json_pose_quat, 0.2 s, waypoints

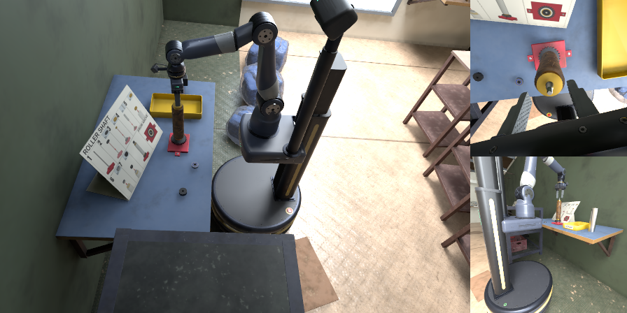R 477 47 1013, -1 1 -100, 12 -99 -1, 54. Base. Camera 402 1119 1938, -13 -63 -77, -99 7 11
{"arm": {"position": [0.477, 0.047, 1.013], "rotation": [0.004, -0.998, -0.059, 0.005], "gripper": 0.054}, "base": [0.000, 0.000, 0.000]}

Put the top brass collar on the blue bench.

{"arm": {"position": [0.478, 0.046, 0.982], "rotation": [0.002, -0.998, -0.060, 0.004]}}
